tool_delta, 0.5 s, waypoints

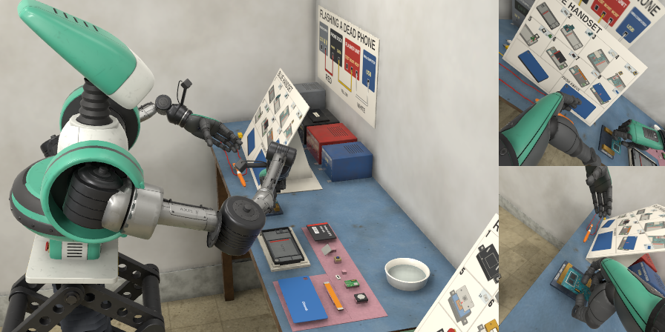R 24 809 1512, 1 100 1, -19 -1 98, 11, tips 17 29 106, 18 64 108, 7 45 67, -10 41 59, -21 41 54. L -101 700 1701, 52 42 -74, -69 -30 -66, 96, tips 15 12 123, 21 -106 124, 4 -106 125, -13 -107 122, -28 -104 102. Base. Camera 842, -2 42 91, 100 4 0

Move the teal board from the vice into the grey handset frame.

R497393498495487500496t500502499i500496498m500500500r500500501l500499501 L500500500500500500500t500500500m500500500 B500500500
